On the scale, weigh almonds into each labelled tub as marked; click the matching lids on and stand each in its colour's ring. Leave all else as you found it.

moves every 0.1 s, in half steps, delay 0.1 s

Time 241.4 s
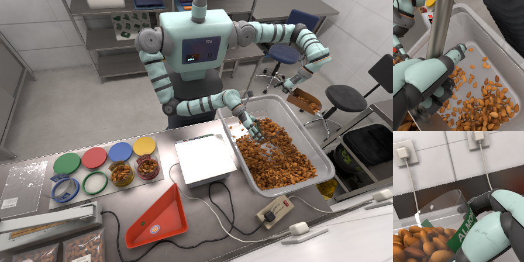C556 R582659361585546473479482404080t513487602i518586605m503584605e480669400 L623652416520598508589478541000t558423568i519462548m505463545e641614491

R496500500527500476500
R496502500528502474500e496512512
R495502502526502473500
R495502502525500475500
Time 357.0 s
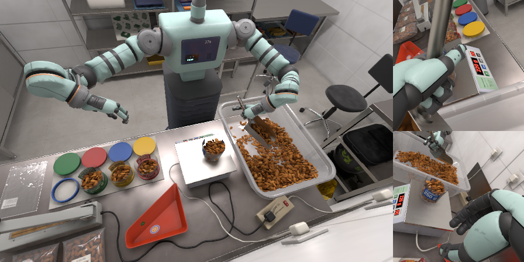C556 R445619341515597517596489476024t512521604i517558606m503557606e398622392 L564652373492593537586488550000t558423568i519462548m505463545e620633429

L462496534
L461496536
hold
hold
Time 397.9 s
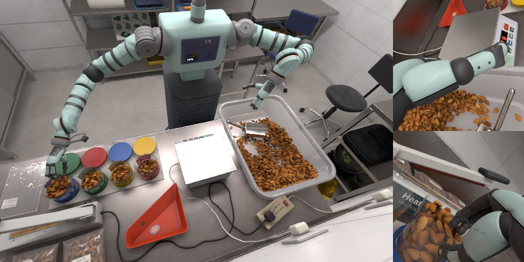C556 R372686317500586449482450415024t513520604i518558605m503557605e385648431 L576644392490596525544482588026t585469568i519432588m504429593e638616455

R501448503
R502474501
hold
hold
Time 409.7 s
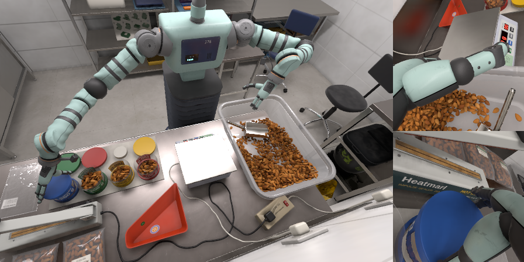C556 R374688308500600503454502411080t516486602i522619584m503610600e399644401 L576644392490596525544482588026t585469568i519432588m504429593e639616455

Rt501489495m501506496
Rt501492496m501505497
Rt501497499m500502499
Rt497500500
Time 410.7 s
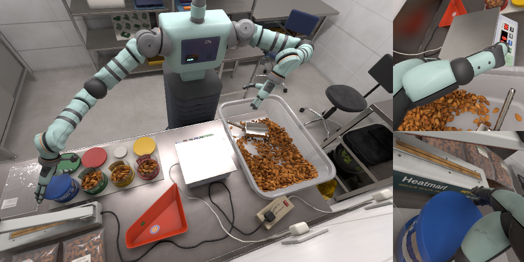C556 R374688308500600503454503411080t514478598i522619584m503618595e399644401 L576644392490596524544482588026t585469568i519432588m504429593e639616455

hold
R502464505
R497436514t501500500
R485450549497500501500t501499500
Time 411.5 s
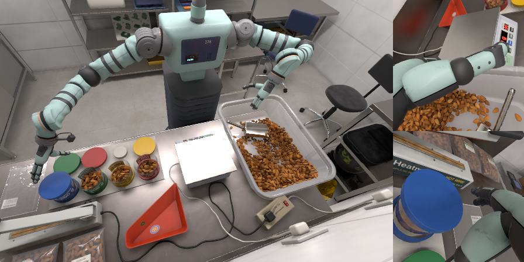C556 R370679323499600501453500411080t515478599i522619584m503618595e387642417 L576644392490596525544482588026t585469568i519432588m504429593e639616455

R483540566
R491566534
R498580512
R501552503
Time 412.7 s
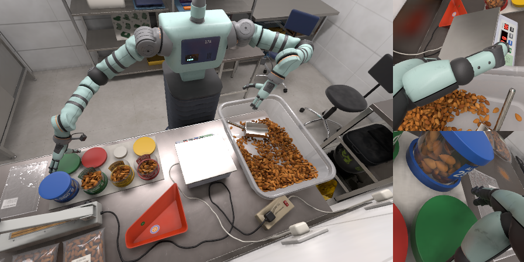C556 R365704338500600500454500411080t514479599i522619584m503618595e388654432 L576644392490596525544482588026t585469568i519432588m504429593e638616455

hold
hold
hold
Rt499506503m500496503
Rt498511505m500494504
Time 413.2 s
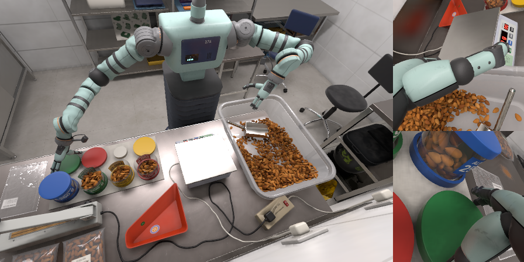C556 R365706339500600500454500411080t514478599i522619584m503618596e389655432 L576644392490596524544482588026t585469568i519432588m504429593e638616455

Rt497508503
Rt498506502m500494504
Rt498501500m500494503
Rt499499500
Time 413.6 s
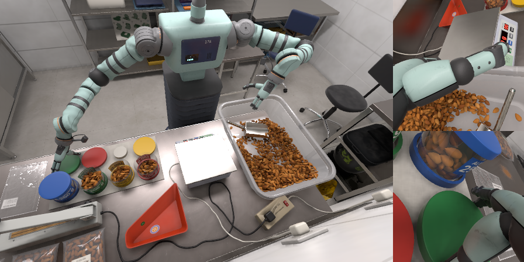C556 R365706338500600500454500411080t511485601i522619584m503613599e389655432 L576644392490596524544482588026t585469568i519432588m504429593e638616455

Rt501499500
Rt502501501m500498502
Rt504502501m500499501
hold
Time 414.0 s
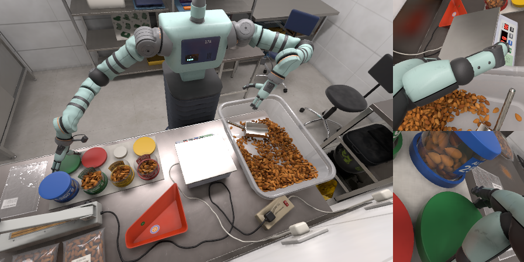C556 R365706338500600500454500411080t512484601i522619584m503610600e389655432 L576644392490596524544482588026t585469568i519432588m504429593e638616455

hold
hold
hold
R500494500
hold
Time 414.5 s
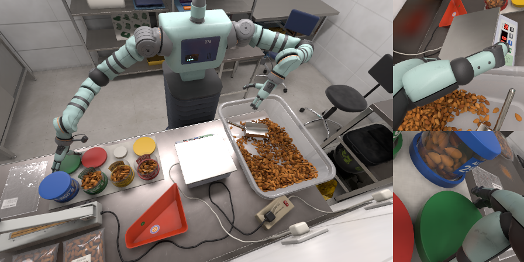C556 R365706338500600500454500411080t515484601i522619584m503611600e389655432 L576644392490596524544482588026t585469568i519432588m504429593e638616455

R501494503
R501492503
R501490503
R501486503
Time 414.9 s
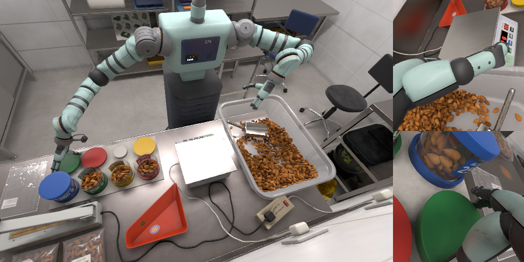C556 R365705338500600500454500411080t515484601i522619584m503611600e389655432 L576644392490596525544482588026t585469568i519432588m504429593e638616455

R501478503
R501472503
R501480503
hold
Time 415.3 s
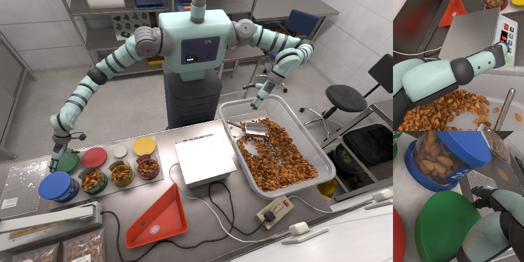C556 R365701338500600500454500411080t515484601i522619584m503611600e388653432 L576644392490596524544482588026t585469568i519432588m504429593e638616455

hold
hold
R501460503
R501422503
R502408501
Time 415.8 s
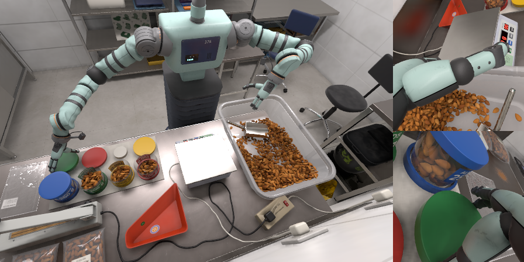C556 R365700338500600500453500411080t515484601i522619584m503611600e387652433 L576644392490596525544482588026t585469568i519432588m504429593e638616455

R507414499
R532438483503500499500
R559464466505500498500
R578482451508500498500
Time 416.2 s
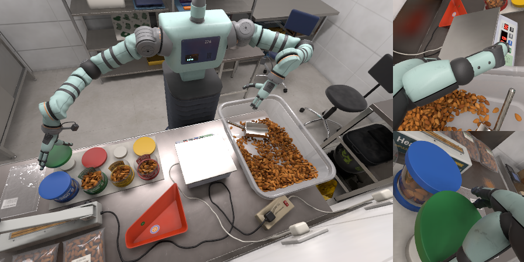C556 R368681337500600500454500411080t515484601i522619584m503611600e383644431 L576644392490596524544482588026t585469568i519432588m504429593e638616455

R591492444508500498500
R594496443508500498500
R593496445508500498500e543512423
R588498450506500497500
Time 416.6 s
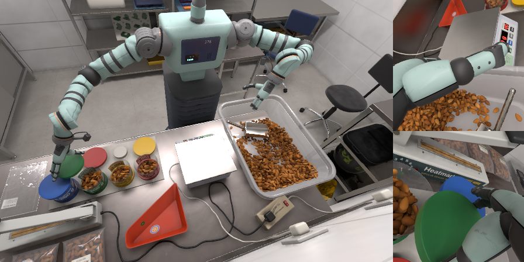C556 R386680325502600507453507412080t515484601i522619584m503611600e388643416 L576644392490596525544482588026t585469568i519432588m504429593e638616455

R578500456506500497500
R548500474
hold
hold
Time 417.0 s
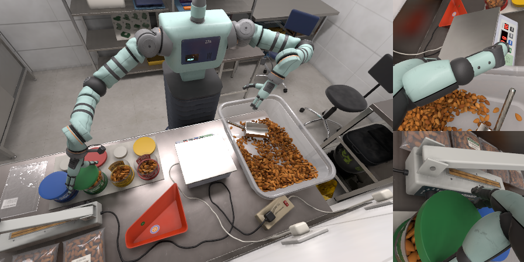C556 R402680315503599512453512413080t515484601i522619584m503611600e397645403 L576644392490596525544482588026t585469568i519432588m504429593e638616455

hold
hold
R498506504
R498516504
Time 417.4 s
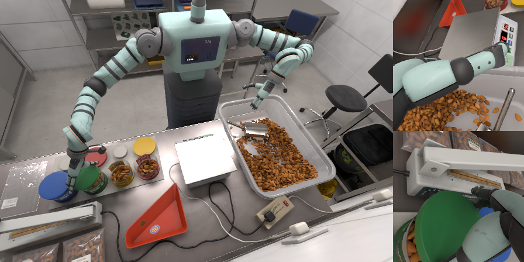C556 R402680315504599511453512412080t515484601i522619584m503611600e397645403 L576644392490596524544482588026t585469568i519432588m504429593e639616455

R498518504
R500514504
R501506507
R504500509
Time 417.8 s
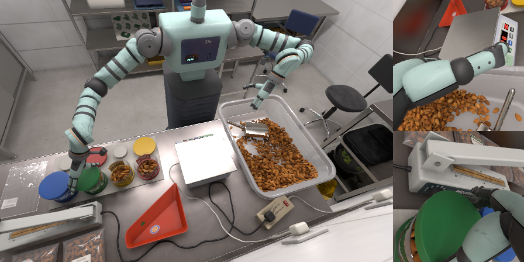C556 R402684316504599512453512412080t515484601i522619584m503611600e397647404 L576644392490596525544482588026t585469568i519432588m504429593e639616455

R504498509499500502500
R504498509496500503500
R505502507491500504500
R503506506488500505500
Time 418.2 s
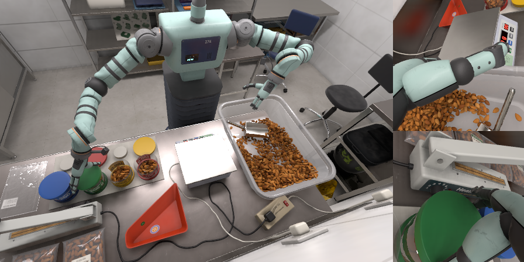C556 R402685317502599510453510412080t515484601i522619584m503611600e397648406 L576644392490596524544482588026t585469568i519432588m504429593e639616455

R502508505490500506500
R501506503490500506500
hold
R501498503497500501500
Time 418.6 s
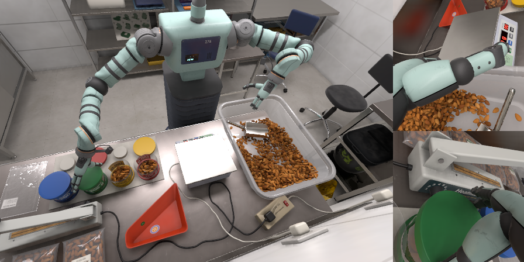C556 R402687317498600502453501412080t515484601i522619584m503611600e396650409 L576644392490596524544482588026t585469568i519432588m504429593e638616455

Rm500498501
hold
Rt505495498m500505497
R501496503t505491495m500506496
Rt505491495
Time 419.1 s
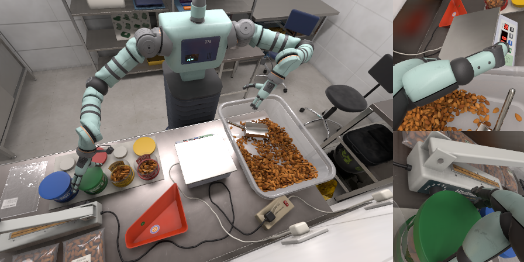C556 R402688317498600501453500412080t515485601i522619584m503610600e395650410 L576644392490596525544482588026t585469568i519432588m504429593e638616455

Rt500494497m500505497
Rt497498499m500502498
hold
Rt495500500
hold
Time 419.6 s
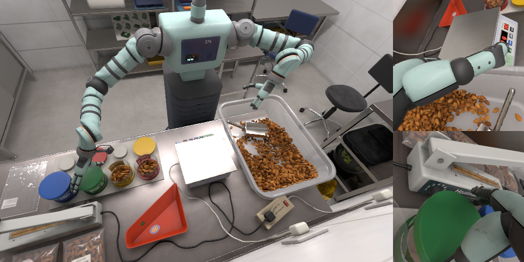C556 R402687317498600501453500412080t518476597i522619584m503618596e395650410 L576644392490596524544482588026t585469568i519432588m504429593e638616455

Rm501500500
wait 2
R503464504
R509438509
R533450536
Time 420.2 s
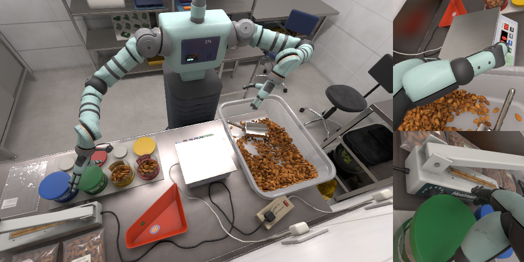C556 R403683318498600501453500412080t514477598i522619584m504617595e395649410 L576644392490596525544482588026t585469568i519432588m504429593e638616455

R560476562498500499500
R575492576
R577498580501498498500
R577498580
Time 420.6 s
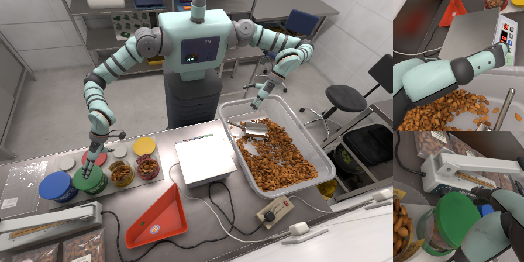C556 R416678331498600500453499412080t514477598i522619584m504617595e392649415 L576644392490596525544482588026t585469568i519432588m504429593e638616455

R580498579501500498500
R580500579
R579500581502500496500
R579498581
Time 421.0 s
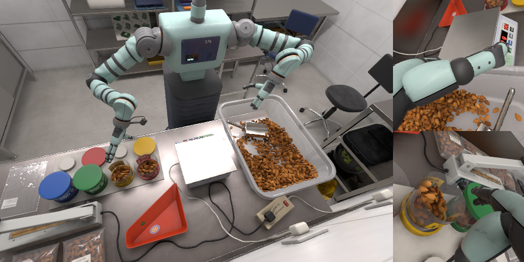C556 R433678347498600499453499412080t514477598i522619584m504617595e392652419 L576644392490596525544482588026t585469568i519432588m504429593e638616455

R577500577
R564518563
R545542547501498498500
R524568527
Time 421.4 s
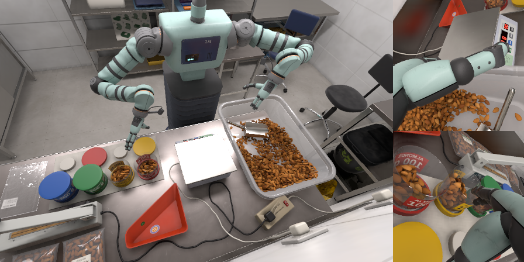C556 R448681362499600499453499412080t514477598i522619584m504617595e395656418 L576644392490596524544482588026t585469568i519432588m504429593e638616455

R508580511501500498500
R498554504
R499516502
hold
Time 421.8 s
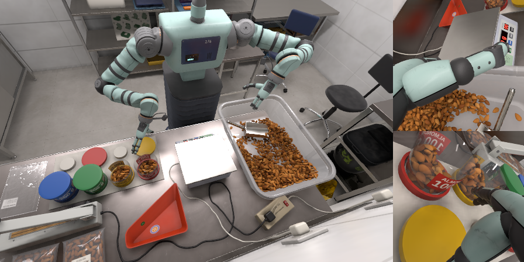C556 R449694364500600500454500411080t514477598i522619584m504617595e397661423 L576644392490596524544482588026t585469568i519432588m504429593e638616455

hold
R499520502
R497544501
R499548502
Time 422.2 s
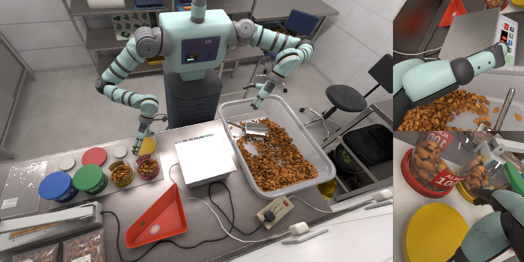C556 R450698364500600500454500411080t514477598i522619584m504617595e397661424 L576644392490596524544482588026t585469568i519432588m504429593e638616455

R499540502501500498500
R499524502
hold
hold
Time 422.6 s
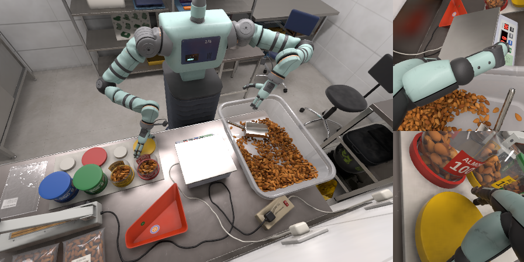C556 R450706364501600500454501411080t514477598i522619584m504617595e397663426 L576644392490596524544482588026t585469568i519432588m504429593e638616455

hold
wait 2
R497498501
hold
hold
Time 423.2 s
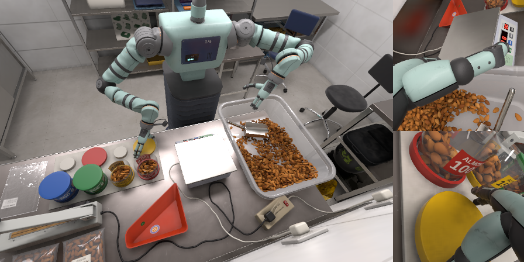C556 R449706364501600500454501411080t514477598i522619584m504617595e397663426 L576644392490596524544482588026t585469568i519432588m504429593e638616455

hold
Rt499508504m500494504
Rt498510505
Rt497508504
Rt498506502m500494503
Rt497503501m499494503
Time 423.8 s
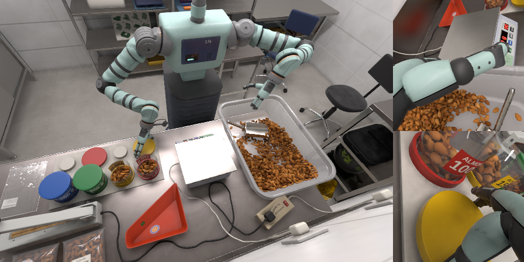C556 R449706364501600500454501411080t513484601i522619584m504612599e397663426 L576644392490596524544482588026t585469568i519432588m504429593e638616455

Rt497503501m499494503
Rt498502501m499494503
Rt501502501m499494503
Rt503502501
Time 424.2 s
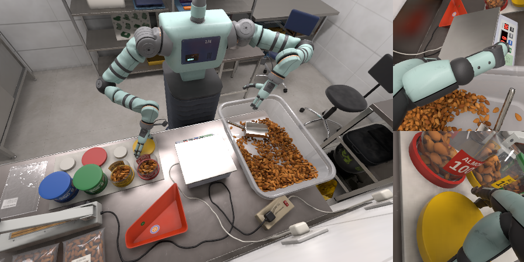C556 R449706364501600500454501411080t510485601i522619584m503610600e397663426 L576644392490596524544482588026t585469568i519432588m504429593e638616455

hold
hold
hold
R499496502
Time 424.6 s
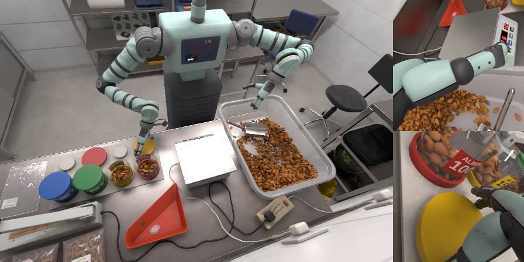C556 R449706364501600500454501411080t513484601i522619584m502608600e397662426 L576644392490596524544482588026t585469568i519432588m504429593e638616455

hold
R499494502
hold
R502494501
R502492501
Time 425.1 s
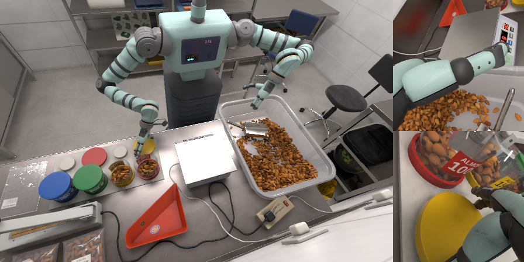C556 R449705364500600500454501411080t513483601i522619584m502608601e397662426 L576644392490596524544482588026t585469568i519432588m504429593e638616455

R499486502
R499478502
R499474502
hold
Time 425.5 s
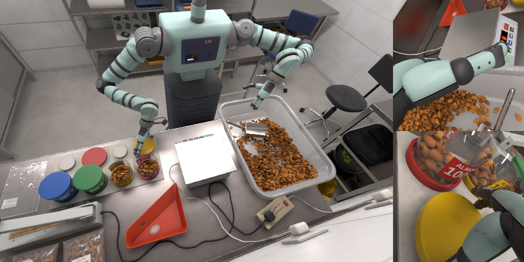C556 R449702364501600500454501411080t513483601i522619584m502608601e397662425 L576644392490596524544482588026t585469568i519432588m504429593e638616455

R501492503
R501496503
hold
R499492502
